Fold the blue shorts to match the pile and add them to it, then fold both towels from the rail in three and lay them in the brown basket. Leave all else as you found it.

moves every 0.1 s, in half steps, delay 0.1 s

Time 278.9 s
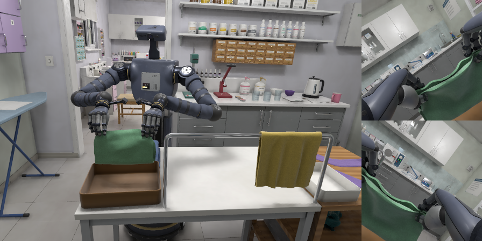C519 R420599477513584448506447416004t517536625i523553627m504555626r488545621l472549609e356587580 L465599478485584448508554584003t515465625i521446626m503448626r488455620l473451609e550592549

R497504460500488500500 L497506474500488500500
R499506460501490498500 L500506473502488501500e479496488
R501508461501490498500 L500506471502490501500
R503508459 L504508466
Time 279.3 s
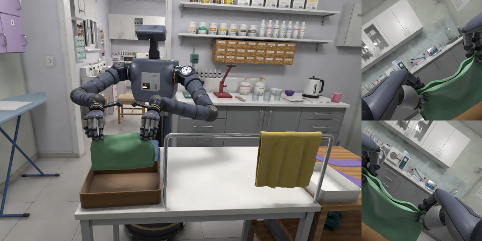C519 R420601468518585450514447416004t517536625i523553627m504555626r488545620l472549609e357582576 L465601472490585448500553585003t515465625i521446626m503448626r488455620l473451609e545593546

R504512457502498501500 L505512462502498499500
R506514456 L506514458
R506516456502500501500 L506518456502500501500
R503520459 L505520456
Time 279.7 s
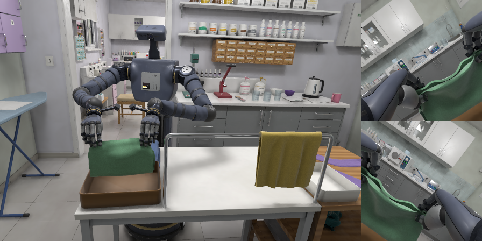C519 R421604458519585451515448416004t517536625i523553627m504555626r488545620l472549609e363579570 L466604463492585449499551586003t515465625i521446626m503448626r488455620l473451609e542592544

R503520461502502501500 L504520457502500501500
R504524466 L504524464502500501500
R504526470502500501500 L503526470502500501500
R503528476504500501500 L503528474502500501500
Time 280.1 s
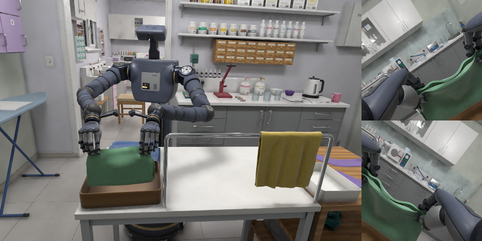C519 R422609450518586453515450415004t517536625i523553627m504555626r488545620l472549609e371578565 L467609454491586450499550587003t515465625i521446626m503448626r488455620l473451609e539592543

R502530480504500501500 L502530480504500501500e493498496
R501530484 L503530484
R501526488502500501500 L501524488502500501500
R500520494 L502520494
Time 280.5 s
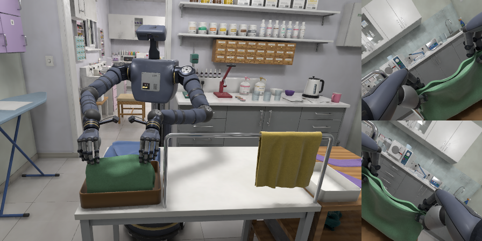C519 R422615446518587455515452414004t517536625i523553627m504555626r488545620l472549609e378577562 L467616450491587452499548588003t515465625i521447626m503448626r488455620l473451609e537593543

R499514496502500501500 L501514498502500501500
L501508498
hold
hold
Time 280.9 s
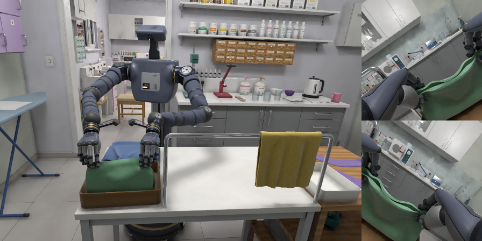C519 R422618445518588456515453413004t517536625i523553627m504555626r488545620l472549609e381577561 L467618449491588453499547588003t515465625i521447626m503448626r488455620l473451609e536593543

hold
hold
hold
hold
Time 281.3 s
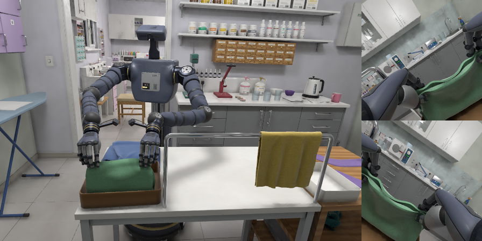C519 R422618445518588456515453413004t517536625i523553627m504555626r488545620l472549609e381577561 L467618449491588453499547588003t515465625i521447626m503448626r488455620l473451609e536593543

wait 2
R502504501 L499504502
R502510501 L501508502
R503516503 L501514502
R505520504 L503520503
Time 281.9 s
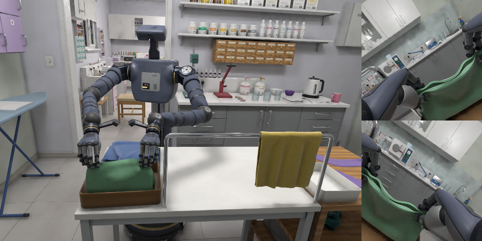C519 R422619445518588456515453413004t517536625i523553627m504555626r488545620l472549609e381577561 L467619449490588453499547588003t515465625i521447626m503448626r488455620l473451609e536594543

R507524506 L503522505
R504524507 L502522507
R501522513502500501500 L501522513502500501500
R499520518 L496520520504500501500
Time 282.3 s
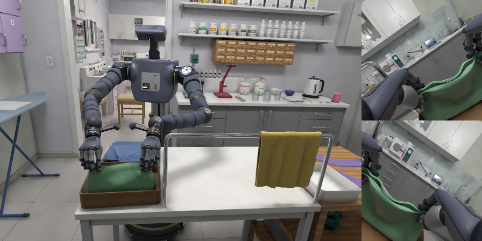C519 R423623446518588456515453413004t517536625i523553627m504555626r488545620l472549609e383580562 L468623450490588453499547588003t515465625i521447626m503448626r488455620l473451609e536596545

R497518524504500499500 L497518524504500501500
R496516528e473510513 L497516526504500499500
R496518528e472512517 L499518527
R497518526504498501500e479516515 L497516526502500501500
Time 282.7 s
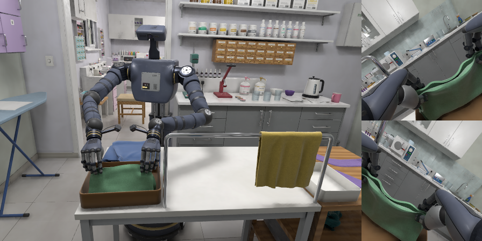C519 R423628451518589458515455412004t517535625i523553627m504555626r488545620l472549609e378583565 L467628455490589456499544590003t515465625i521447626m503448626r488455620l473451609e537598547

R497518524e483516514 L499518525504500501500
R497518524e483516516 L500518523
R500516523502500501500 L498518522502500501500
R497518524504500499500 L497518524504500501500
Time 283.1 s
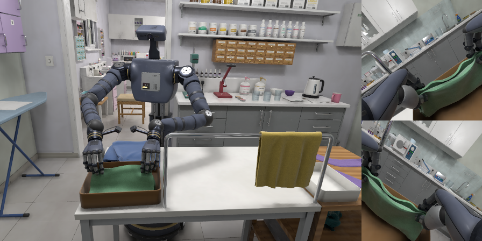C519 R422632456518590459516457411004t517535625i523553627m504555626r488545620l472549609e374587568 L467632460490590457499543590003t515465625i521447626m503448626r488455620l473451609e539601549

R498518522 L497520524
R498520522502500501500 L498518522502500499500e507504506
R498520522504500501500 L498520522504500499500
R498520522 L498520520
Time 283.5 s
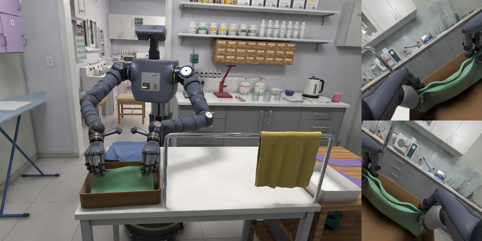C519 R422637461518590461516459410004t517535625i523553627m504555626r488545620l472549609e372591571 L466637466490591459499541591003t515465625i521447626m503448626r488455620l473451609e540603551

R498522520504500501500 L498522520504500501500
R498522520506500502500 L496520520506500502500
R498522520 L498522520506500500500
R499522518504500499500 L498524520504500499500
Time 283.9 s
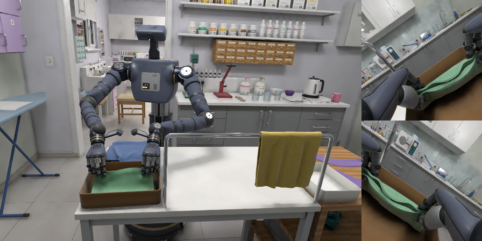C519 R421641466517592464516462409004t517535625i523553627m504555626r488545620l472549609e370593574 L466641470489592462498538592003t515465625i521447626m503448626r488455620l473451609e541604553

R497522516506500500500 L497524516506500502500
R499524516508500500500 L497524516508500502500
R500522515506500500500 L501520513506500500500
R499518510506500502500 L499518510506500500500
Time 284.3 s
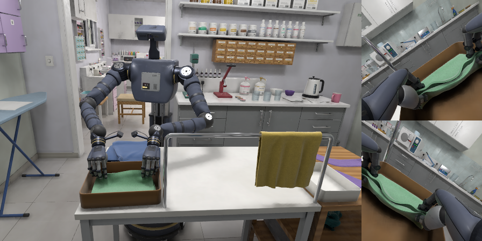C519 R421647470517593468516466407004t517535625i523553627m504554626r488545620l472549609e369595576 L465647474489593466498534594003t515465625i521447626m503448626r488455620l473451609e541606555

R498514506 L500514508
R501508504504498501500 L499510504504500501500
R501504504 L499504502
hold
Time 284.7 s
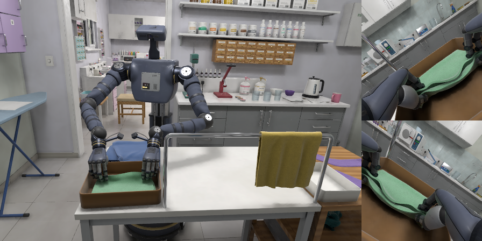C519 R421650472517594472516469406004t517535625i523553627m504554626r488545620l472549609e369595576 L465650476489594469498531595003t515465625i521447626m503448626r488455620l473451609e540607556

hold
R500500500
R500502500t502533485i496478490m501490495l500501500 Li498519492r500499500
R499506504500502500500t500522491i497489495m500497497r499507501l498507501 L501506504t503477491i499509496m501503497r499492502l498494501
R500508506502502499500t499499498i499508499m500510499r499519502l498518502 L502510507502500499500t501501498i500490499m500486500r499480503l497482502
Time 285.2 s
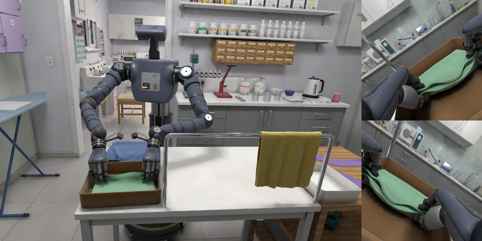C519 R421650472516595472516469406004t517535625i522553627m504554626r488545620l472549609e369595576 L465650476489594469498531595003t515465625i522447626m503448626r488454620l473451609e540607556

R500508506t498483500i499521499m500517500r498530502l499524501 L502510507t500516499i499480499m500474501r499469502l499473500
R498504506502500501500t499479500i499520499m501521500r500523501l502523499 L500506506502500501500t500520500i499478499m500478500r500476500l501477499
R498502506504500501500t499479500i499519498m501515500r501512499 L498502506504500501500t500520500i499482499m501487499r500487499l502487498e502494494
R500500506506500500500t500492500i500508500m500508500r501507499l502508499 L499498504506500500500t500508500i500492500r500496499l502494499
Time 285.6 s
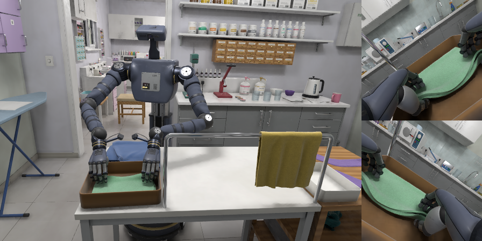C519 R421652473516595473516471406038t515520624i521573626m504573625r487573622l471575610e369596577 L465652478489595471498529596039t515480625i521427625m504424626r487425622l471424610e541608556

R499500504506500500500m500502500 L501498502506500500500
R499498504504500501500r500503500 L499500504t500499500r500499500
R501498504504500501500t500501500i500499500 L499498504504500501500i500501500l500499500
R500500506506500500500 L498498506506500502500
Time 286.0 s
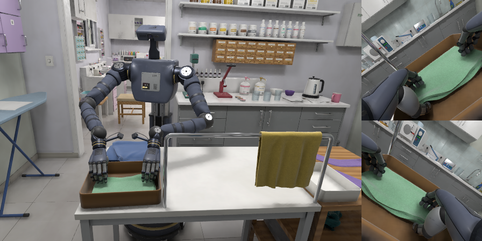C519 R421652474516596477516475405047t515516624i521578626m504578625r488578622l473580609e368595576 L465652479489596475498525597047t515484624i521422625m504423625r487423622l473421609e541606555

R499500504506500500500 L499498504506500500500
R499498502506500502500 L499498502504500499500
R499496502504500501500 L499498502504500501500
R499496502504500501500 L501498502506500502500
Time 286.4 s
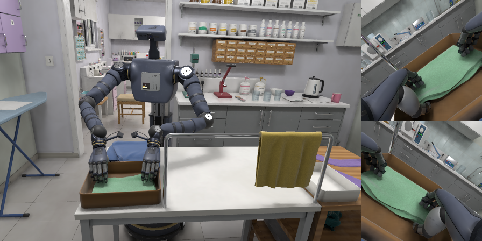C519 R420652475516597481516479404047t515516624i521577626m504578625r488578622l473580609e368593575 L465652479488597478498521598046t515484624i521423625m504423625r487422622l473420609e541606555

R499496502506500500500 L501496502506500500500
R501496502 L499494502504500499500
R499490502504500501500 L499490502504500501500
R499482504e491484495 L499482504
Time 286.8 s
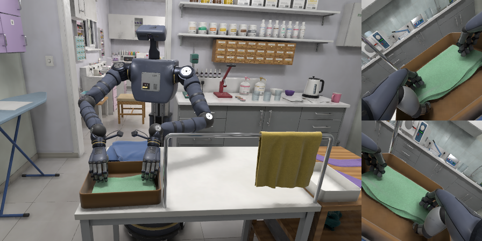C519 R420651476516598485516482403047t515516624i521577626m504578625r488578622l473580609e368592574 L465651480488598482498518598046t515484624i521423625m504423625r487422622l473420609e541605554

R500470506502500501500 L500472506502500501500
R500464508 L500462506
R500458506 L500458506
R498458506 L498458506
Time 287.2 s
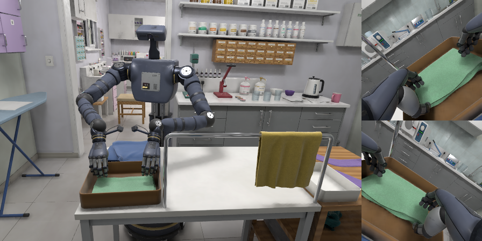C519 R420645477515598486516483403047t515516624i521577626m504578625r488578622l473580609e365589574 L465645481488598483498517599046t515484624i521423625m504423625r487422622l473420609e542604553

R498460506 L498460506
R500460506 L498460506
R498458506 L498458506
R499458504 L500458506e504482487
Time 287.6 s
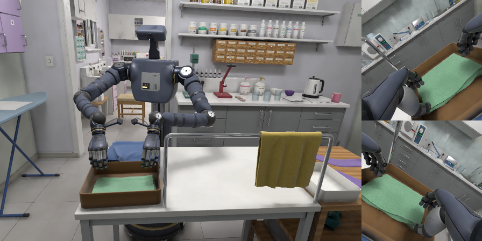C519 R420635478515598486516483403047t515516624i521577626m504578625r488578622l473580609e362586574 L465635482488598483498517599046t515484624i521423625m504423625r487422622l473420609e543602552

R501458504 L500460506
R501458504498500499500 L499458504498500499500
R499460504e488478499 L499460504
R499462504 L499460504
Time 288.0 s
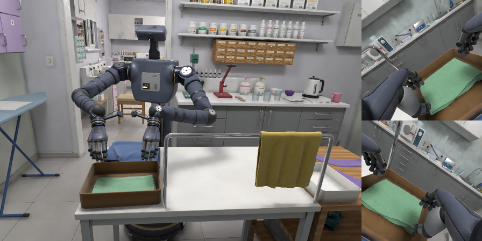C519 R420626479516598485515482403047t515516624i521577626m504578625r488578622l473580609e360582574 L465626484488598483498517598046t515484624i521423625m504423625r487422622l473420609e544598549

R499466502 L499468502
R501478502 L499478502
R499488502 L500488500
hold
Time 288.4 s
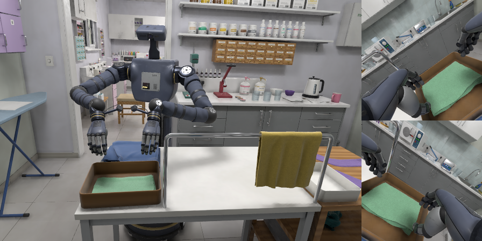C519 R420620480516598485515482403047t515516624i521577626m504578625r488578622l473580609e358578574 L465620484488598483498517598046t515484624i521423625m504423625r487422622l473420609e543596548

hold
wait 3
L502500499
hold
hold
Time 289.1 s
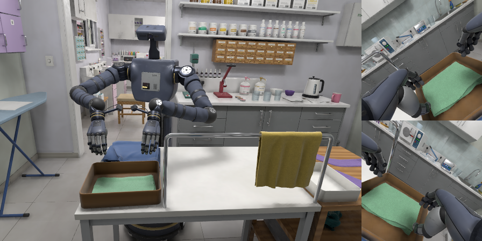C519 R420620480516598485515482403047t515516624i521577626m504578625r488578622l473580609e358578574 L465620484488598483498517598046t515484624i521423625m504423625r487422622l473420609e543596547

hold
R500496500496500501500 L498496499496500501500
R501490502491502502500 L498490499491502502500
R500484506485506502500 L497486497485504502500
R498480508480508503500 L497482495480506503500
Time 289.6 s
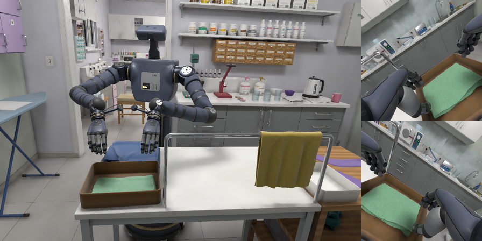C519 R420619480515597482515480403047t515516624i521577626m504578625r488578622l473580609e357579574 L465619483487597480498520598046t515484624i521423625m504423625r487422622l473420609e544596548

R500478508476508503500 L495478494476508503500
R500476508474508505500 L495474494474510503500
R500474508474508505500 L495474494472510504500
R500474508472508504500 L494474492472508504500e520500510
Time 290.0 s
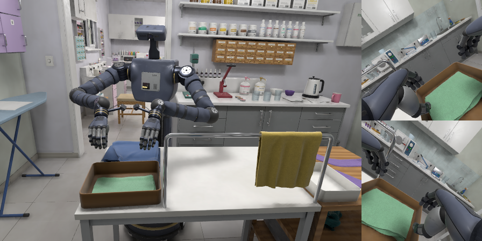C519 R420614481511593464510463408047t515516624i521577626m504578625r488578622l473580609e355583578 L464614481484592464503537593046t515484624i521423625m504423625r487422622l473420609e547597550

R500474508472508504500 L496474493472508504500
R500474508472510504500 L496474491472510504500
R500476508472510504500e504524514 L494476492472510504500
R502476507472508504500 L496474493472508504500
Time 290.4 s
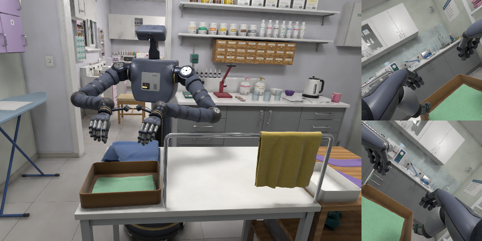C519 R419607482505583445506445417047t515516624i521577626m504578625r488578622l473580609e355589582 L462607479478582447508556582046t515484624i521423625m504423625r487422622l473420609e551597552

R500474506472508504500 L496474493472508504500
R500476508472510504500 L496474491471510506500
R500476508472510504500 L496476491471510506500
R500476506472510504500 L496476491472508504500
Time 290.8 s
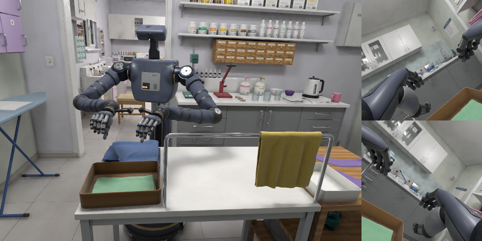C519 R419601483498570428503428430047t515516624i521577626m504578625r488578622l473580609e356595585 L461601477471567432511573568046t515484624i521423625m504423625r487422622l473420609e553599555

R500474506472508504500e513520506 L495476490472508504500e502508509
R500476506472508504500e511518505 L495474490472510504500e502510509
R500476506472510504500 L495476490472510504500e497514512
R500478506474510505500 L496476491474508505500
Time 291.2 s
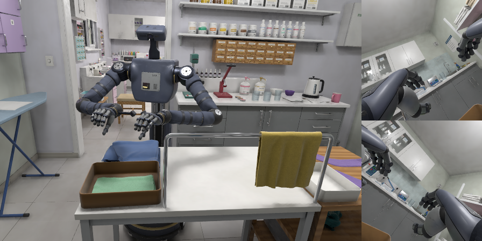C519 R419596484491555417501417445047t515516624i521577626m504578625r488578622l473580609e359600587 L460596474465553423512585552046t515484624i521423625m504423625r487422622l473420609e554601558

R500476506472510504500 L496474491472508504500
R498478506472510504500 L496476491472510504500
R499476504472508504500 L495476488472510504500
R501476504474508505500 L495478488472508504500
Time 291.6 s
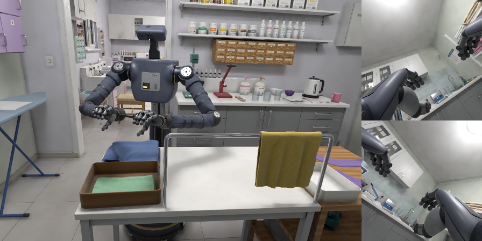C519 R418589485482533407501406466047t515516624i521577626m504578625r488578622l473580609e363604588 L459589472457532416512595530046t515484624i521423625m504423625r487422622l473420609e552605560

R501478504476508505500 L496480491476508505500
R501482504478508504500 L496480493478508504500
R501486502483506501500 L498484493482506503500
R499492502489504501500 L497490495489504501500
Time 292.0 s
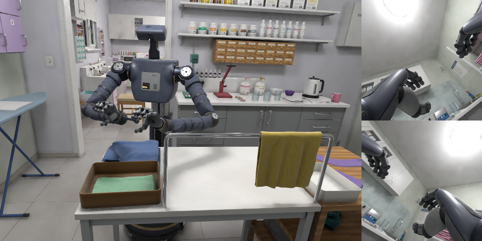C519 R418583486476515404503401484047t515516624i521577626m504578625r488578622l473580609e366606588 L457584469451515414511599511046t515484624i521423625m504423625r487422622l473420609e549606559

R499496502494502500500 L499494498494502500500
R500498500
L499500502
hold
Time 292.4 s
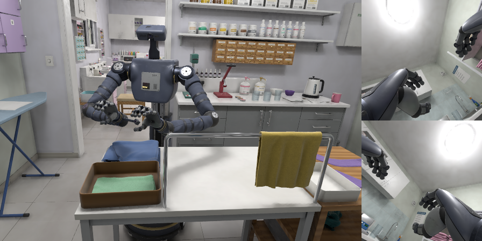C519 R418582486474509404503401490047t515516624i521577626m504578625r488578622l473580609e368606587 L457582469449509414510599505046t515484624i521423625m504423625r487422622l473420609e549604558

B499500500
B493500500
R499498502 B481500500
B467500496
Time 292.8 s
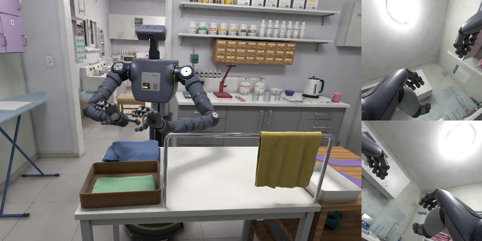C519 R419583486475510404503401489047t515516624i521577626m504578625r488578622l473580609e368606587 L458583469450510414510599505046t515484624i521423625m504423625r487422622l473420609e550604560

B455501490
B446501490
B441502492
B440502493
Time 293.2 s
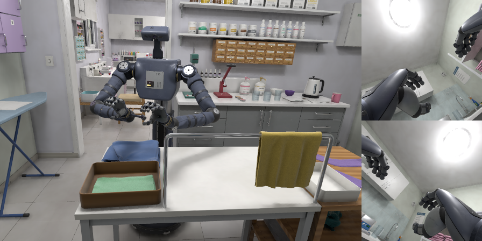C519 R425582508475509403503401490047t515516624i521577626m504578625r488578622l473580609e372606605 L464582491450509414510599505046t515484624i521423625m504423625r487422622l473420609e554604578

B441502495
B446502497
B455502497
B467502499
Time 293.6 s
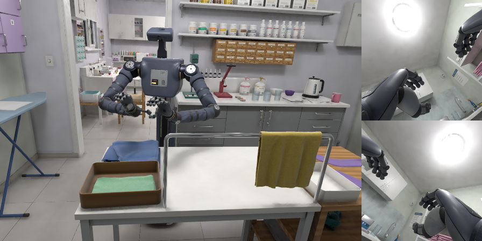C519 R429582533474509404503401490047t515516624i521577626m504578625r488578622l473580609e377606631 L468582516449509414510599505046t515484624i521423625m504423625r487422622l473420609e559604602

B480502501
B492502503
B499502508
B501502515
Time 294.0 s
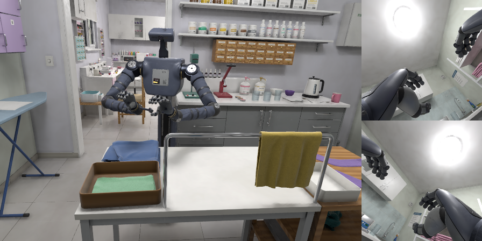C519 R430582540474509404503401490047t515516624i521577626m504578625r488578622l473580609e379606641 L469582523449509414510599505046t515484624i521423625m504423625r487422622l473420609e560604611

B501502523
R503498503 L503498503 B500502530
B500502538
L504500501 B500502545
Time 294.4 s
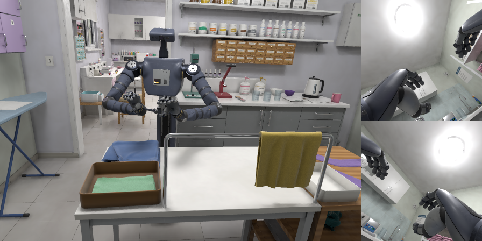C519 R442582537481509402504401490047t515516624i521577626m504578625r488578622l473580609e383606635 L482582522456510411510599506046t515484624i521423625m504423625r487422622l473420609e565604616

R502500499 B500502551
R502500499500498500500 B500502557
L502498501500498500500 B500502563
B500502567
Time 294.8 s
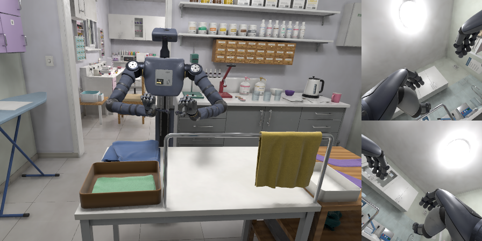C519 R468582533499509400505401490047t515516624i521577626m504578625r488578622l473580609e393606621 L510582525471510405509599507046t515484624i521423625m504423625r487422622l473420609e576604631

B500502571
R501500502 B499502575
Re500496494 B499502578
R501498502 B499502581
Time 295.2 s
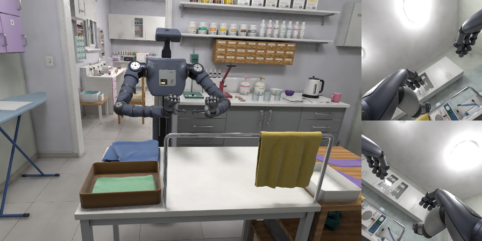C519 R499582534518509402507401492047t515516624i521577626m504578625r488578622l473580609e410606605 L542582535490510401507599509046t515484624i521423625m504423625r487422622l473420609e587605654

B499502582
L499500502 B499502582
L499500502 B500502582
B499502581
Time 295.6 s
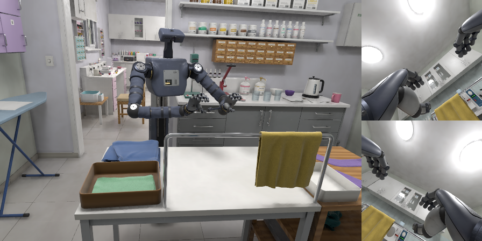C519 R543582547544509411509401494047t515516624i521577626m504578625r488578622l473580609e434605590 L583582560518510402504599511046t515484624i521423625m504423625r487422622l473420609e594605683

B499502578
B499502576
B499502573
B499502568
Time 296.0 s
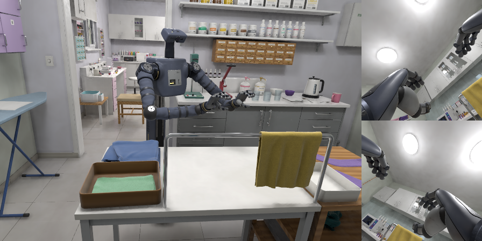C519 R575582567564509424510401496047t515516624i521577626m504578625r488578622l473580609e460605584 L612582589541510409502599511046t515484624i521423625m504423625r487422622l473420609e593605712

R498500499 B500502563
B500502557
L499500498 B499502550
B499502544
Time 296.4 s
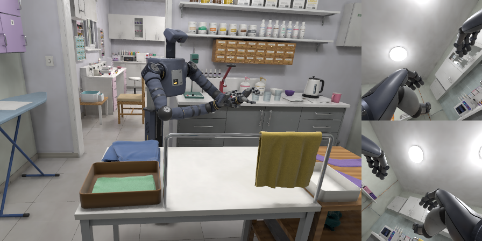C519 R597582588577509437511401498047t515516624i521577626m504578625r488578622l473580609e482605583 L629582616557510418499599511046t515484624i521423625m504423625r487422622l473420609e587605734

B499502538
R498500499 B499502530
R499500498 L499500498 B499502522
B499502514
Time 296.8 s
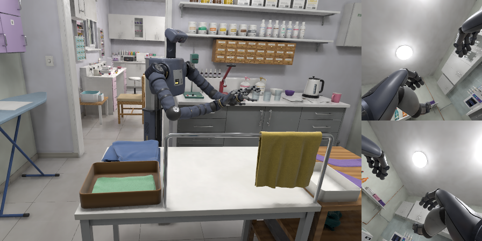C519 R608582601583509446511401499047t515516624i521577626m504578625r488578622l473580609e495605584 L636582633565510425498599511046t515484624i521423625m504423625r487422622l473420609e581605747

R497500495 L497500495500502500500 B500502505
B505502500
B515502498
B528502494
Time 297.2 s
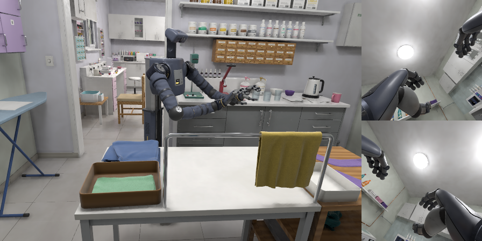C519 R610582604585509448511401500047t515516624i521577626m504578625r488578622l473580609e500605584 L638582636567509426498599511046t515484624i521423625m504423625r487422622l473420609e581605750

R508504500499502502500 B540501485
B549500481
R504504493 B556499482
B561499484
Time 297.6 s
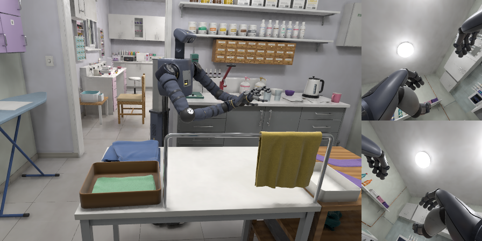C519 R629582596585510448511401500047t515516624i521577626m504578625r488578622l473580609e516605577 L657582629568510427498599511046t515484624i521423625m504423625r487422622l473420609e594605743

B563498486
B561498487
L502500501 B557497489
B550497491
